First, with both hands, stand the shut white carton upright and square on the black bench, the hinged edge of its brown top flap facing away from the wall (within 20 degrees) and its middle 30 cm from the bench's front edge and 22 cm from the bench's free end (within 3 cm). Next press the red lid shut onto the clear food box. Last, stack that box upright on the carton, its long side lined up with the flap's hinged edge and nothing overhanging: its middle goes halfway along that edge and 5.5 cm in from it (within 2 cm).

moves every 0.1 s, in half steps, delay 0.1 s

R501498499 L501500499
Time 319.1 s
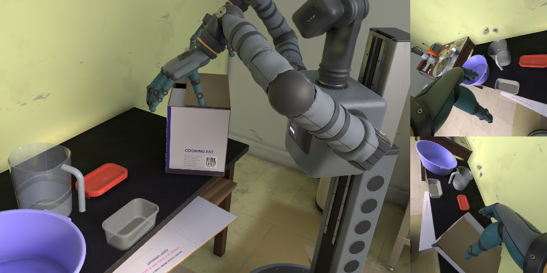C528 R512600574500600500403500476096t515488623i521606624m504606625r487607622l472604602e573596612 L489602482500600500597500524096t515512623i521394624m504394625r487393622l472396602e543572429

Lt507496501i500497499m500499500
Lt537474501i501491496m500491499r500496499
R504500499 L504498499t557443487i503475486m500478495r499487495l497496497
Lt549419467i505470479m500461483r497472485l494491493
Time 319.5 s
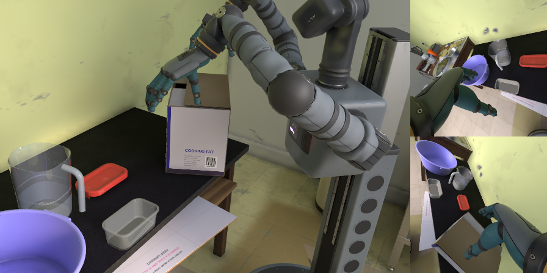C528 R511600574500600500403500476096t515488623i521606624m504606625r487607622l472604602e573596612 L489603482500600500597500525094t540498625i522389622m504388625r487391621l472395602e543572429

Lt509413453i504473478m500465479r496470480l490484486
Lt485440464r496480484l491484485
Lm501492491r498490491l494490489
Lt488490495i501495494r499495495l497495494
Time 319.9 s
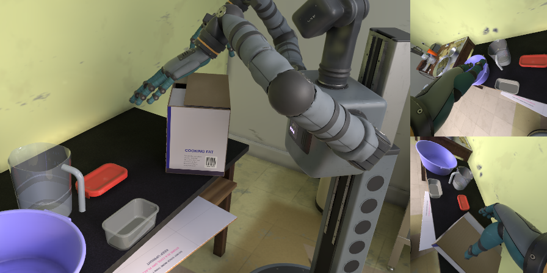C528 R512600574500600500403500476096t515488623i521606624m504606625r487607622l472604602e573596612 L490602482500600500597500525033t565403578i526361602m504349604r483359601l462381590e543572429

Lt493496499i501496496l498497496
Rt507504501i500503499m500501500 Lt495498500m500499500l499497497
Rt537527501i501509496m500509499r500504499 Lt497498499i501497496
Rt558557487i503525486m500522495r499513495l497504497 Li500497496l500497496
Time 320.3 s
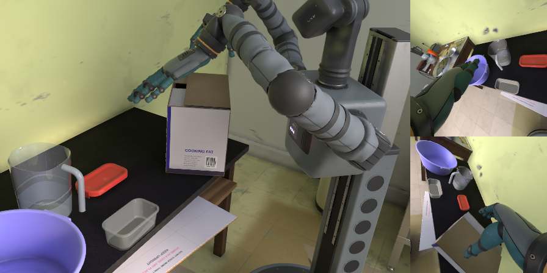C528 R512600574500600500403500476096t520491624i521607624m504607625r487607622l472604602e573596612 L490602482500600500597500525030t556397576i527357598m505346601r482355597l460378587e543572429

Rt549581466i505530479m500538483r497528485l494509493 Li500499499l500498498
Rt509586453i504527478m500535479r496530480l490516486 Lt501500500l500500499
Rt485560464r496521484l491516485
Rm501508492r498510490l494510489 Lt499500500i500499499l500500499
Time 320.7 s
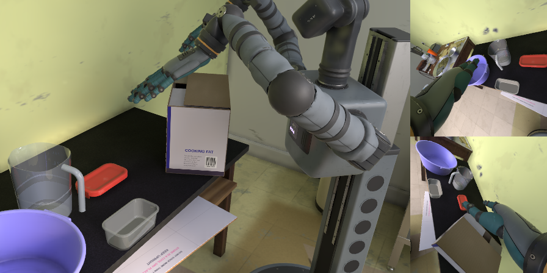C528 R512600574500600500403500476044t575584586i526637604m504648607r484638605l465615595e573596612 L490602482500600500597500525030t556396575i527356597m505346602r482355597l460377586e543572429

Rt487512494i501505494m501503497r499505495l497505494 Lt497499500l500498498
Rt493505498i501504496l498503496
R501504499l499503497 L501504499t499499500
R501516499t500500501i501503496e497516500 L501516499t501500500l499499498e499518501
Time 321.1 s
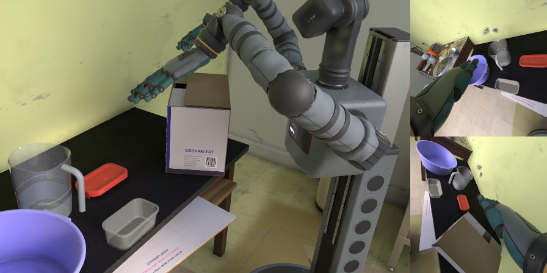C528 R512600574500600500403500476029t557603574i526642599m505653602r482645597l460621588e573596612 L490602482500600500597500525030t554396575i527355595m505346602r482355597l460377585e543572429

R503530497t501500500i500503496l500502497e497532500 L503532497e499534501
R504542499t499500500i500501499e500544500 L503544497t501500500e499544499
R503548500t497501500l500500499e504548501 L503550500t502501500l500499499e499546499
R501546499t499500500e501546501 L503548500e499544501
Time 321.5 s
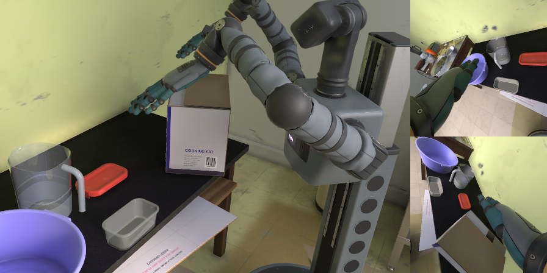C528 R512608574500600500403500476030t556604574i527645596m505653602r482645597l460623585e573602612 L489611482500600500597500525030t556396575i527355595m505346602r482355597l460378587e543578429

R501542499i500501499e499542501 L501542499l500498498e499542501
R503540497e499540501 L503538497t499499500l500498498e499540501
R504538499e500540500 L503536497e499540501
R503538500e497540500 L503538500e499540501
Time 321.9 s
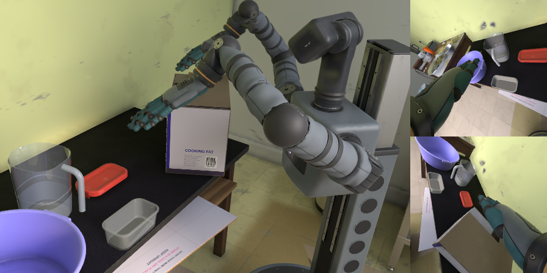C528 R512618574500600500403500476031t556604574i527645595m505653602r482645597l460623585e574612612 L490620482500600500597500525031t557397575i527355595m505346602r482355597l460376584e543588429

R501534499e497538500 L503534500t497499500e500538503
R501524499e493530498 L501524499t496498500l500501501e500534506
Lt497499500
Lt501500500l500501501
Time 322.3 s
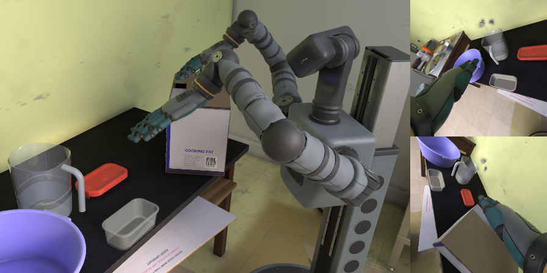C528 R512625574500600500403500476031t556604574i527645595m505653602r482645597l460623585e573620612 L489627482500600500597500524029t554395574i527355595m505346602r482355597l460376584e543596429

hold
hold
Lt501500500
R503498503 L504502501503500500500
R504498516493504501500 L511508509507502499500t501500500
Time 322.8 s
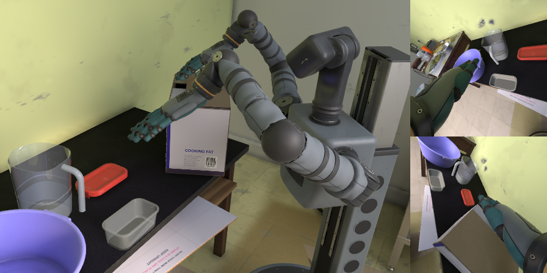C528 R512624574500600500403500476031t556604574i527645595m505653602r482645597l460623585e573620612 L489627482500600500597500524030t556396574i527355595m505346602r482355597l460377585e543596429

R504496533486510500500 L517512517514504497500t499500500
R503494552479516501500 L525518529521508496500
R503494567473520501500 L530524535528508495500
R501492574472520502500 L533524540531508495500
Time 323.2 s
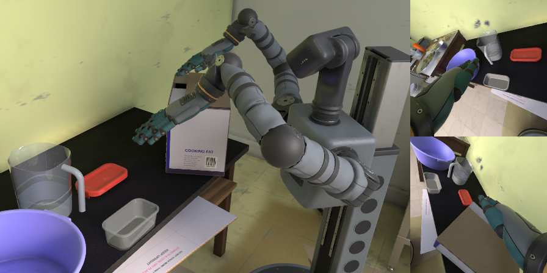C528 R512624581500599490402498483031t556604574i527645595m505653602r482645597l460623585e578623612 L493629486502599510598496521030t555396574i527355595m505346602r482355597l460377585e542599427

R501492574473520501500 L533524540531510492500
R501494574473520501500 L533524540531510492500
R500494572473522501500 L535522539531508495500
R500496572473522501500 L536522540531508495500
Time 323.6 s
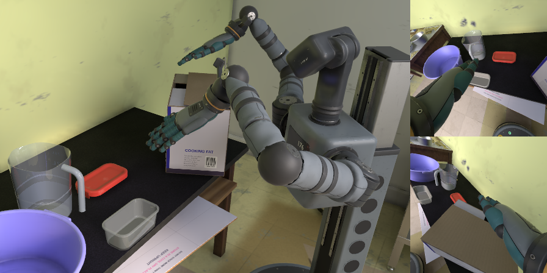C528 R512622597495595468400495499031t556604574i527645595m505653602r482645597l460623585e583626611 L500635496509594532598487512030t555396574i527355595m505346602r482355597l460377585e541605422

R502498571473520501500 L535520542530510493500
R502502568472520502500 L535520542530510493500
R499506565473520501500 L536520540533510494500
R499508562472520499500 L536520540533510494500
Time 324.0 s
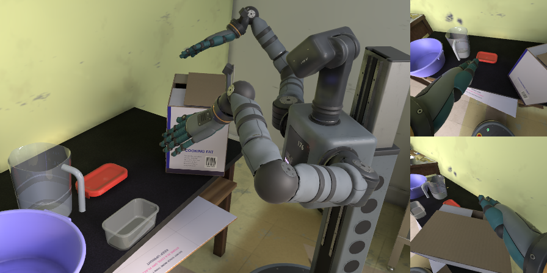C528 R511622612488585449401496516031t556604574i527645595m505653602r482645597l460623585e583627611 L508639506516584552598481501030t555396574i527355595m505346602r482355597l460377585e540613418

R500512558472520499500 L535520542530508493500
R503518552472520499500 L535520542530508493500
R503524547470520498500 L536520540530510493500
R501528541470518498500 L535520539531510495500
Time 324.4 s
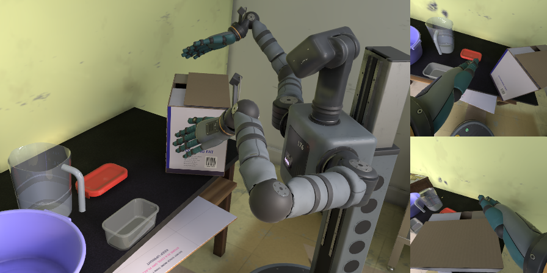C528 R511624625479572434405501531031t556604574i527645595m505653602r482645597l460623585e581628612 L516643517524568569597477490030t555396574i527355595m505346602r482355597l460377585e538623416

R501534535470518498500 L535520542531508495500
R502540531470518498500 L535522542530508493500
R502542526470516498500 L536522540530510493500
R501548518469514497500 L536522540531510492500e495564515
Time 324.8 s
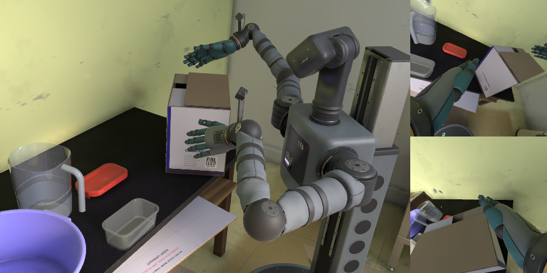C528 R510631633470555422410512543031t556604574i527645595m505653602r482645597l460623585e581632612 L523647526532550581594476477030t555396574i527355595m505346602r482355597l460377585e537635417

R501552513470516495500 L535522539531508492500
R504556507470516495500 L535522539531508495500
R504556501469514497500 L535522539530508496500
R501552499472512497500 L529520533526508495500
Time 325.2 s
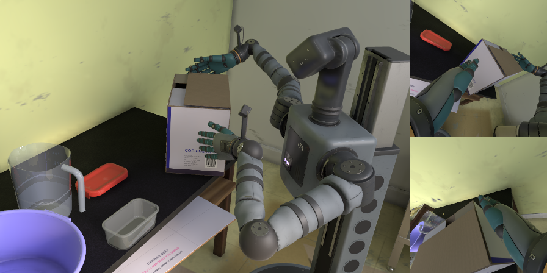C528 R510642636462536415416525548031t556604574i527645595m505653602r482645597l460623585e583639612 L531651536540528587591478465030t555396574i527355595m505346602r482355597l460377585e537651421

R500544497479508495500 L522518526520506495500
R503530497486506497500 L517512517514504497500
R503520497490504498500 L513508510510502499500
R503510497 L507504504
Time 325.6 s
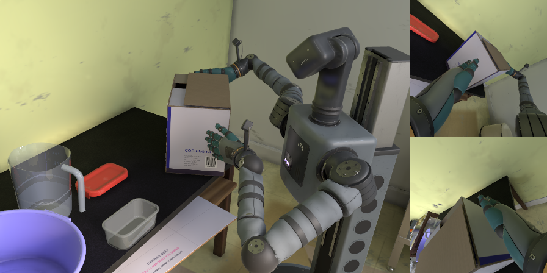C528 R510652636457522413420536548031t556604574i527645595m505653602r482645597l460623585e585645611 L537654542545512588589482457030t555396574i527355595m505346602r482355597l460377585e540665426

hold
hold
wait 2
R503496497
L503500497
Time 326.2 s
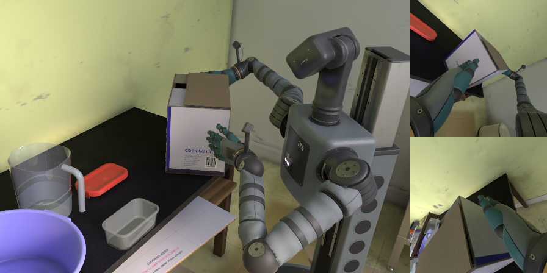C528 R510653636456520412421537548031t556604574i527645595m505653602r482645597l460623585e585646610 L537654543545510589588482457030t555396574i527355595m505346602r482355597l460377585e541667426

hold
hold
R503498494 L503498503
R502498476 L502498523
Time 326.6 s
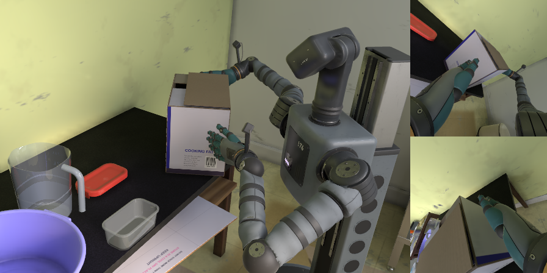C528 R510653636456520412421537548031t556604574i527645595m505653602r482645597l460623585e586645610 L537655543545510589588482457030t555396574i527355595m505346602r482355597l460377585e541667426

R502500456500502500500 L502498542501502499500
R502500451 L502498548
R502498453 L502498542
R502498462 L499498534
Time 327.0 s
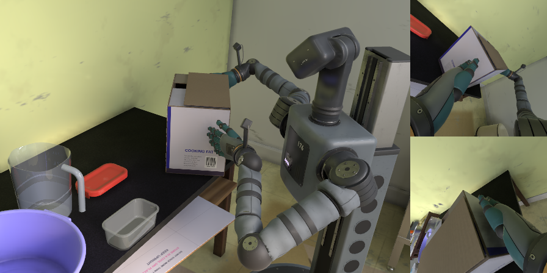C528 R510653628455520413421537549031t556604574i527645595m505653602r482645597l460623585e593648608 L538654551547509588588482456030t555396574i527355595m505346602r482355597l460377585e538669435

R503498469e520498492 L498498527
R505496476t499501500 L500496520m500501501
R503494477 L503494517m501503504
R500486480t500499501i500499501l500499501 L507486513i500501502m502505506
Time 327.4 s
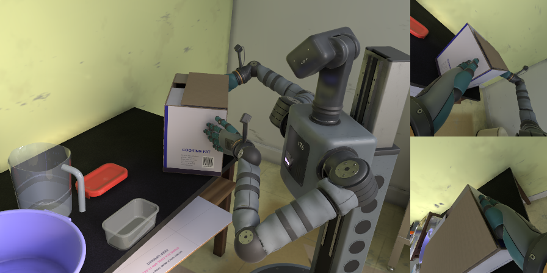C528 R510652623454520413422537550031t555604573i527645595m505655601r482646596l460623585e598648605 L536654556544510589589482458033t555396574i527355595m503342596r482355597l460377585e537671441

R499476482l500499501 L507476510m503507508
R496468484501496501500i501499501m500497503 L504466510503510500500i502502502m504508509
R495466486500498500500t501499502m500497504 L500464511504510501500m505506507
R488476487499502501500t503498502i500498502m501496504r500497503 L488474514504508504500i504502501
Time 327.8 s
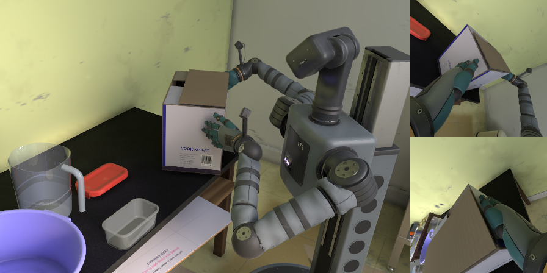C528 R510649623453520414423538551031t554605573i527646594m504655599r482647595l460623584e598647606 L535650557542511590590479461032t555396574i524355595m500343596r482355597l460377585e535669443

R480490488500504503500t502499502i500497503m501496505l500499502 L477486517504506504500i505503503m506506507
R475498491500506503500t502498502i500496503m501496505r501496504 L467492521506504503500m507507508
R470496492501510501500i500496504m501495505 L459492523506502503500i505502502m508507509
R466496494500512500500t502498501r501497504 L450492526504502504500i505503503m508508509e479460515
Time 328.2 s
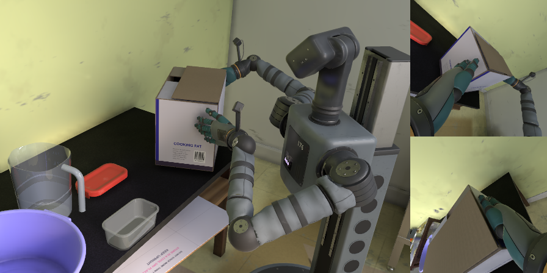C528 R506646624448520417426538556030t555604574i527644595m504655600r482646596l460623585e598646606 L527648559538510592591479465032t555396574i525355595m500343597r482355597l460377585e533666445

R463496494499514501500i500499502m501496505r501497504 L444492529504502504500i505504504m509508510e471442514
R459498492500514503500t502499501i500499502m501495505 L440494530504500504500i504504505e471436516
R458498491501514501500t503499501i500498503m501496505 L439492531504500504500m508508510e478450526
R458496491500516500500t501500501i500497503 L439492534504500504500i502502503m507510511e484462538
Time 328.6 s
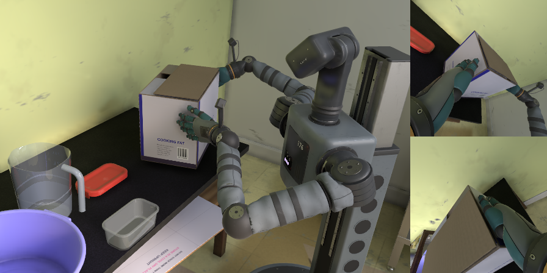C528 R498646626437520425434537566030t555604575i527644596m504654602r482645597l460623585e598644606 L512648564531511594594479472031t555396574i528356595m504344598r482355597l460377585e529658448

R455496491500516500500t501499501 L439492534504498504500i502504505m507512513
R455498491501516501500t502499501l500500499 L440494536504498504500
R458502491501514501500t501499500i500498503 L446494536504500504500i501505506m506512513
R459506489500512500500t501499500i500498502 L453498534504500504500i500505505
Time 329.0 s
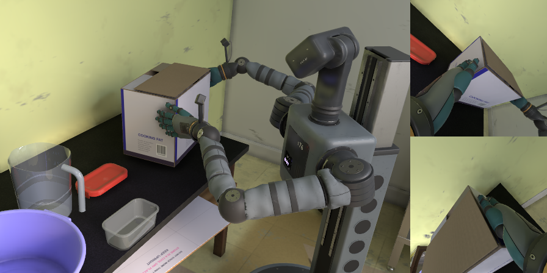C528 R489646627426520436445538575030t557603575i527643597m504653603r482644598l460622586e596640607 L495649569523511597596479480030t555396574i529356596m505345600r482355597l460377585e527653455

R461506488500512500500t498500500 L460500533504500504500m506511511
R466508488501510501500t494502501i500498502m502497503 L468502531503502503500i499504504m505510510
R472510488501508501500t495502501i500498503r501498502l500500501 L478502529503504503500
R479510487501506501500t498501501m502497502 L492502524504506504500i499504505m505510509
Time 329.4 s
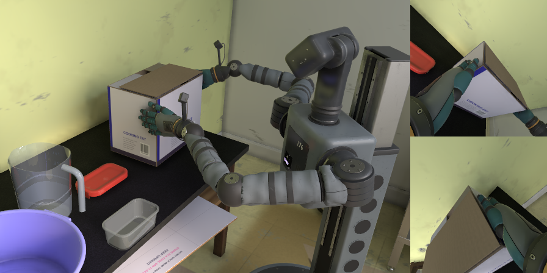C528 R481648629419520444454538580030t557603574i526643597m504653603r482644598l460622585e594636609 L481651574517511598597479486029t555396574i528357597m505346602r482355597l460377585e526647464

R485512487i500498502 L505504517504506504500
R490514487 L515506510i499504505m505511510
R495512491t502499500i500499501r501499501 L524508508
R495508491i500499501m500498502l500500499 L525504506i499503503m503510509
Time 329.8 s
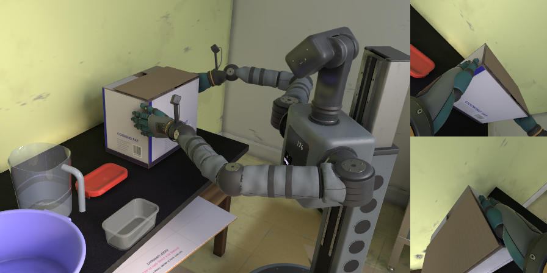C528 R479651629417520448457537582028t554604575i527643598m505652602r483644598l460623586e592634609 L475653576515510598597480487029t555396574i527357598m506348603r482355597l460377585e526645468

Rt502499500r500499501
Rt502499500m498499502 Lm501509509
Rr499499501 Li498502502m500508508
Rr499500501
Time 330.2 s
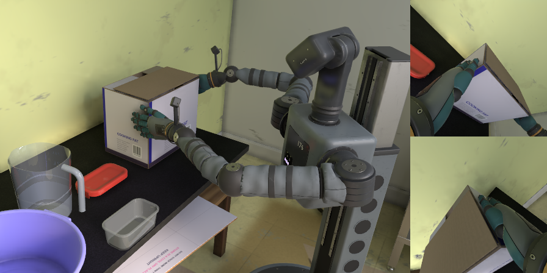C528 R479652629417520448457537582029t556604574i527643598m506652603r484644598l460622585e592635609 L475654576515510598597481487028t555396574i528358598m508348603r482355597l460377585e527645468

Ri500500501m498498503l500500501e493516501 Lm499508508
Rt501500500m498498502r499500500e493526501 Li498501502m498508508
Rt500500499m498498502r499497503e490530501
Rt499500500i499497503r499500500e492532500 Li498502502m498508508
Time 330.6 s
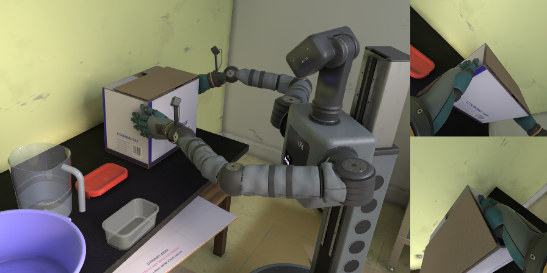C528 R479652629417519448457537582030t556604574i527643597m505653603r483644598l460623585e592638609 L475654576515510598597481487029t555396574i527357598m507348603r482355597l460377585e527645468

Rt499500500i499500500m499499501r499501498e487528501 Li498501501m498507508
R499500496t500500501i499497502r499501498l500500499 L523498500i499501500m497507508
R503500503i500499501r499500498 L519498493m497507507
R504502507i500499500m500500501r499501497 L514500489
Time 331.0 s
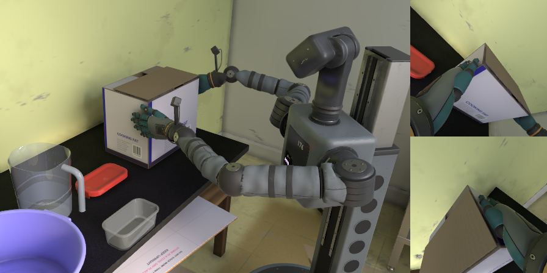C528 R479652629417520447456537582029t555604574i526643598m504652603r482644599l460622586e592643609 L476654576516510598597481486029t555396574i526357597m506347603r482355597l460377585e526645468

R507500513t501500500i500501498m500501499r499502496 L512498486i501500500m497507506
R514482523503500500500m501501499r499502495e493510501 L508498473i501499499m497504504
R521462533510502499500t499500500m501500499r500500499e494500503 L502498456501502501500m498503503
R519436529520504495500i500501500m501499500r501501498l500500501e496478504 L504496438501498501500m500496496
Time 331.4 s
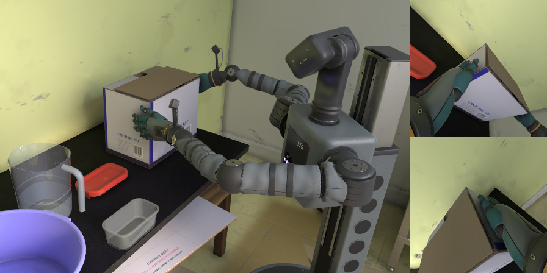C528 R480651633418521447456536582028t557604575i526642597m504651605r482644599l460622585e591645609 L476654572518510598597481484025t555396574i526358598m503354609r482355597l460377585e525641464

R510416519530504493500 L509496422501496501500m501493493
R500410500535502494500t501500500m500504495 L513496413503496503500
R490412484537500495500 L519496415501496504500m501497496
R479418467537498495500 L521496418501494504500
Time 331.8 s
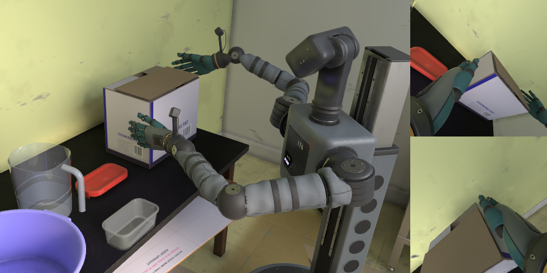C528 R482636637418535455459521589027t555604575i526644597m505648608r482645597l460623586e590638610 L476654556515509598598483486029t555396574i526357597m503348604r482355597l460377585e527649448

R473424457535496494500 L521496418501494504500m501499499
R464430443534494492500m500499500l500500499 L521496418503494503500
R459438431534492492500 L523496420503494503500
R453448420536492491500m500503495e426488507 L523496420503494503500
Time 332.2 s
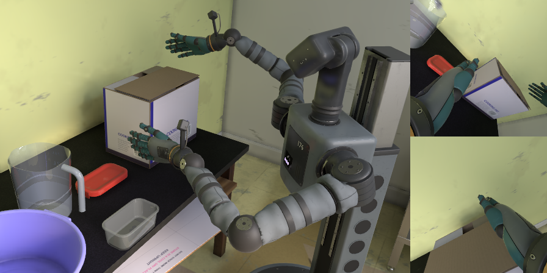C528 R476619629422551464457498590028t556604575i526643597m505650606r483645597l460622586e582630612 L480653538509508599599486492029t555396574i526357597m504346602r482355597l460377585e533657432

R449458413534490489500 L521496418501492504500
R446472410530488488500 L518496418501492504500e544498436
R445484408527488488500 L520496420503492503500e545488437
R444496407524488488500 L521496418503492503500e549486439
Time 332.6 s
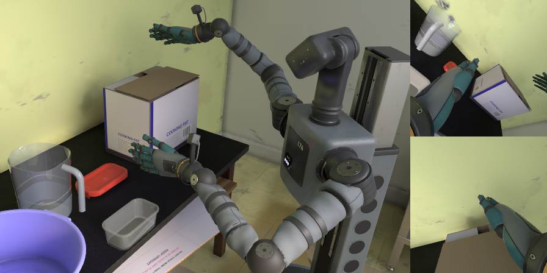C528 R465611611429566473449480584028t556604575i526643597m505650606r483645597l460623585e563628612 L483652520502508600599488498029t555396574i526357597m505346602r482355597l460377585e543660417

R445508406523486486500 L520496417501492504500e553488443
R447518407521486485500m500499500l500500501 L518496418501492504500
R448528409520488483500m500503496 L520496420504492504500
R449538410519488482500 L520496420504492504500
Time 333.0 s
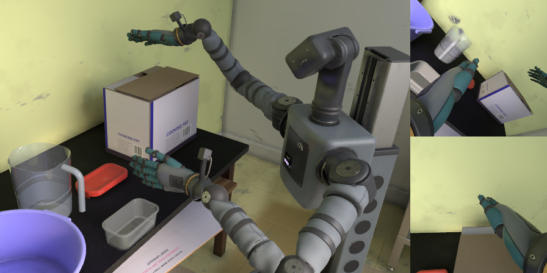C528 R453613591440577479439472574028t556604575i526643597m505649607r483645597l460623585e537633605 L487652502495506600599491505029t555396574i526357597m505346602r482355597l460377585e555657404

R452546413516488482500 L520496420501492504500
R455556419515490480500 L518496418501492504500
R458562424515490480500 L518496418503492503500
R462568429512490480500 L520496420501490504500
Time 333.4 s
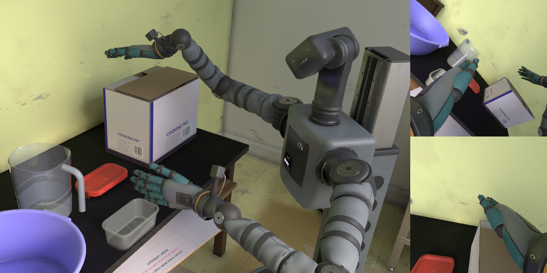C528 R442624572454587485429473565028t556604575i526643597m505650606r483645597l460623586e522635593 L490651483488504599599494512029t555396574i526357597m505346602r482355597l460377585e569650394

R466574433510492479500 L520496420501490504500
R470580437510492479500 L518496421503492503500
R473584440510492479500e470514451 L518496421501492501500
R476590446509494478500e474514453 L520498423500492503500
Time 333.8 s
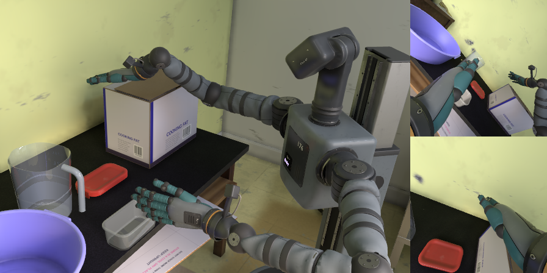C528 R434641557470595490421480558028t556604575i526643597m505650606r483645597l460623586e513638582 L493650465480502598598496520029t555396574i526357597m505346602r482355597l460377585e582638389

R480592450509496478500e474518447 L520498420501490504500
R482594456509496478500e477518447 L518498418501490504500
R487596460508496476500 L518498421500492503500
R491582470506496480500 L515498435501492501500
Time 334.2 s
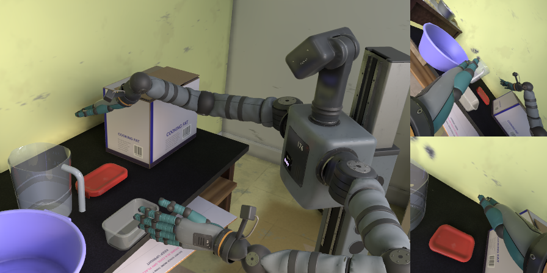C528 R429662546488599497416491553028t556604575i526643597m505650606r483645597l460623586e508641571 L497649447473501596596499527029t555396574i526357597m505346602r482355597l460377585e595635388

R496560479505498485500 L511498451501494501500
R499532490 L508498473
R501512499501500499500
R503500503
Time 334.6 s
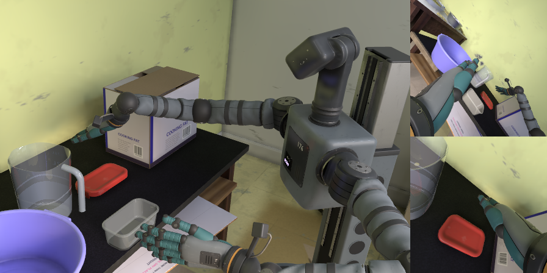C528 R428676541500600500414500552028t556604575i526643597m505650606r483645597l460623586e505644564 L499649435469500595595499531029t555396574i526357597m505346602r482355597l460377585e601635389

hold
hold
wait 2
R500500503 L500498503
hold
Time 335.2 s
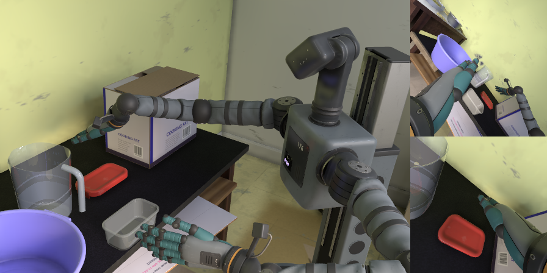C528 R428676541500600500414500552028t556604575i526643597m505650606r483645597l460623586e505644564 L499649436469500595595499531029t555396574i526357597m505346602r482355597l460377585e601635389

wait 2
Rt502499500
Rt520485506i499497503m500501498r500499501
Rt530454521i497492506m500495500r501497503l501501499
Rt515421536i495489508m499490501r503492505l504501499
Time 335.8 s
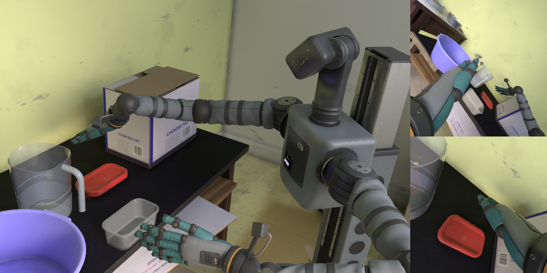C528 R428676541500600500414500552031t561601576i526643598m505650607r483645597l460623586e505644564 L499649436469500595595499531029t555396574i526357597m505346602r482355597l460377585e600635389

Rt475402534m499480503r504491505l507502498
Rt435406512i498494503m500487499r504491503l507502498
Rt440439497l505501499
Rt464470489r501497501
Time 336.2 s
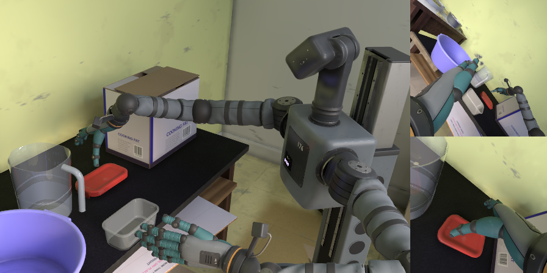C528 R428676541500600500414500552096t552495618i521631606m504631610r487634604l467625583e505644564 L499649436469500595595499531029t555396574i526357597m505346602r482355597l460377585e600635389

Rt488489492
Rt496496495
hold
R504506501t499503504i500496504m500495504r500495504l501497504
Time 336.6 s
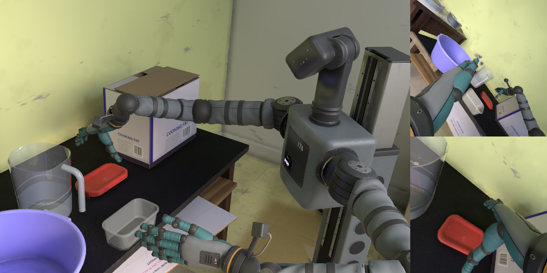C528 R428676541500600500414500552096t516464607i521629607m504630608r488631604l469625584e505644564 L499649436469500595595499531029t555396574i526357597m505346602r482355597l460377585e600635389

R504526501t500510509i500490509m500490509r500489509l502492509
R504550501t500511509i500489510m500488510r500487510l502491509
R504570501t500510507i500488509m500488509r500488509l502490510
R504574501t500507504i500489507m500489507r500492505l501491508
